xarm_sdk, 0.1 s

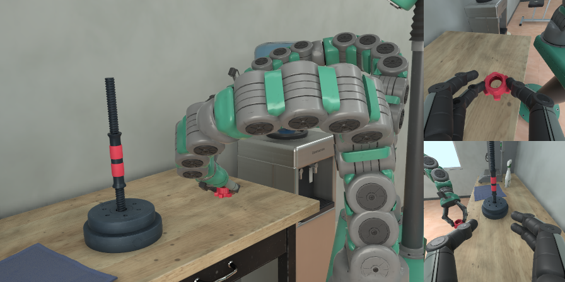R 521 -144 301, 45 80 -41, 87 -49 0, 58, tips 0 -38 145, 12 37 147, -12 37 147. L 436 78 132, -2 -81 -58, -97 15 -18, 39, tips 0 28 147, 12 -35 147, -12 -21 151. Camera 53 1230 553, 32 -92 -23, -95 -32 -4
right.set_servo_cartesian([520.6, -144.5, 300.9, 179.5, -66.1, 61.2])
right.set_gripper_position(388)
right.move_thumb(0.0, -37.8, 145.1)
right.move_index(11.5, 36.7, 146.7)
right.move_middle(-11.5, 36.8, 146.6)
left.set_servo_cartesian([435.7, 78.4, 131.5, -162.7, -52.6, -112.6])
left.set_gripper_position(262)
left.move_thumb(0.0, 28.0, 146.7)
left.move_index(11.5, -35.5, 146.6)
left.move_middle(-11.5, -20.6, 150.5)

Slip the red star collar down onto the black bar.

right.set_servo_cartesian([520.7, -144.6, 301.1, 179.5, -66.1, 61.2])
right.set_gripper_position(389)
right.move_thumb(0.0, -38.1, 145.0)
right.move_index(11.5, 36.4, 146.5)
right.move_middle(-11.5, 37.1, 146.6)
left.set_servo_cartesian([458.7, 87.4, 175.0, -162.8, -52.6, -103.1])
left.set_gripper_position(162)
left.move_thumb(0.0, 17.3, 144.3)
left.move_index(11.5, -35.6, 147.4)
left.move_middle(-11.5, -5.7, 146.0)
